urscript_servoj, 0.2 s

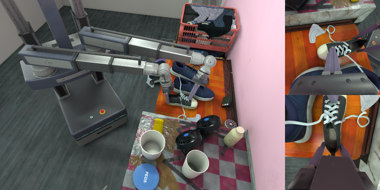R joints -49 177 155 -1 -77 5, 573 417 33, 16 16 -97, 69 -73 0, 49. L joints 40 167 163 32 -101 92, 655 511 68, 19 -53 -83, -80 -57 18, 0. Torso joints 356. Camera 1034 -57 912, -52 31 -80, 53 85 -1
servoj([-0.8476, 0.177, 0.155, -0.0153, -1.3421, 0.0904]) # right
rq_move(99) # right
servoj([0.6936, 0.167, 0.163, 0.5662, -1.7678, 1.6056]) # left
rq_move(255) # left
set_torso([0.356])

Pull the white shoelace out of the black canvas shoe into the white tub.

servoj([-0.8474, 0.176, 0.154, -0.0165, -1.3621, 0.0886]) # right
rq_move(123) # right
servoj([0.6958, 0.167, 0.163, 0.5675, -1.7523, 1.6020]) # left
